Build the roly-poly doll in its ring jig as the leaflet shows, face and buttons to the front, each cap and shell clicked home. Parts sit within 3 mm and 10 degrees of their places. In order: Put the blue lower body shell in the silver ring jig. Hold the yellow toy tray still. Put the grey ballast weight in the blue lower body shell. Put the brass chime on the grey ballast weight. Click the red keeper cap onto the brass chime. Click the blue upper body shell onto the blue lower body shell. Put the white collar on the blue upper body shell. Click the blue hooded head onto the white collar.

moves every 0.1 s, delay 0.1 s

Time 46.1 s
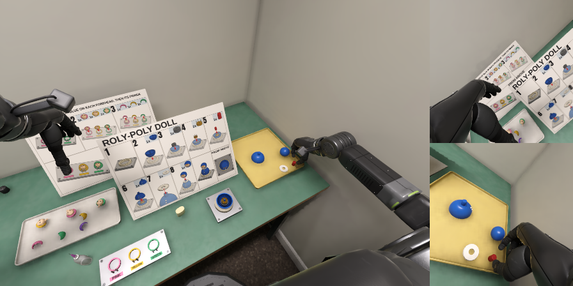C547 R583654374500600501478499597011t515528624i515566625m506543574r490540566l478539559e615596277 L418580320500600500533500405096t515512623i521394624m504394625r487393622l472396602e369550245

R499510498
R499510499
R499508499
hold
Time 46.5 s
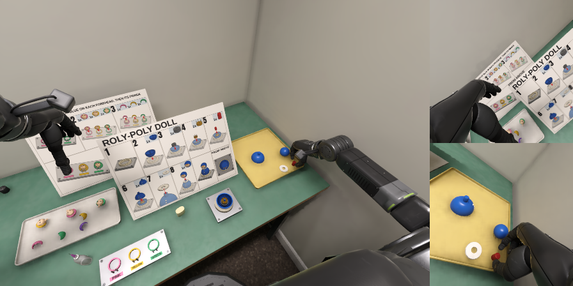C547 R583658374500600500477499597011t515528624i515566625m506543574r490540566l478539559e614598277 L418580320500600500533500405096t515512623i521394624m504394625r487393622l472396602e369550245

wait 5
R499498499
hold
hold
hold
Rt500503500i500496500
hold
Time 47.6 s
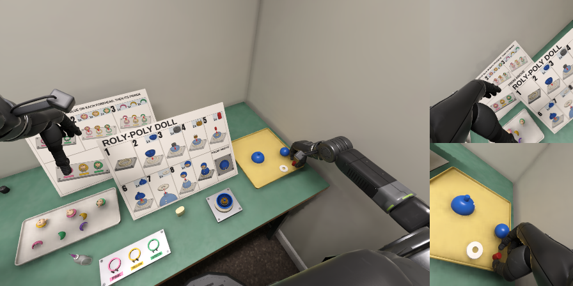C547 R583659373500600500478499597011t515529624i515565625m506543574r490540566l478539559e614598276 L418580320500600500533500405096t515512623i521394624m504394625r487393622l472396602e369550245

Ri500496500
Rt500503500i500495500
hold
Rt500503501i501495500
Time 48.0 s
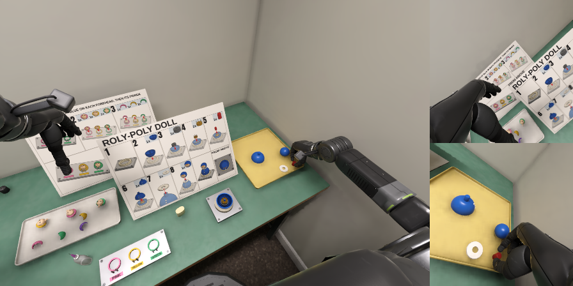C547 R583659373500600500478499597004t515533624i516560626m506544574r490540566l478539559e614598276 L418580320500600500533500405096t515512623i521394624m504394625r487393622l472396602e369550245

Ri501495500
Rt500499500i500498500
Rt501504498i501495498m500500498r500500499l501500499
Rt501507497i501494497m500500497r500500497l501500497
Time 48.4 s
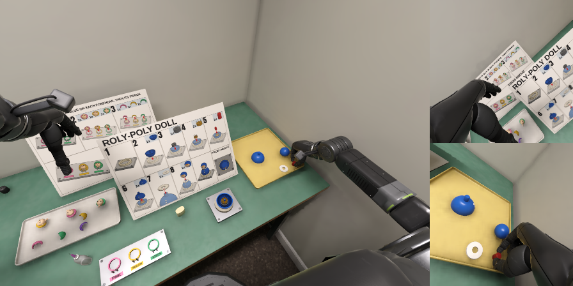C547 R583658373500600501478499597003t515532624i516557626m506544574r491540566l478539559e614598276 L418580320500600500533500405096t515512623i521394624m504394625r487393622l472396602e369550245

Rt501509498i501493498m500500497
Rm500500497r500500497
Rm500500497r500500497l500500498
Rm500500497l500500498
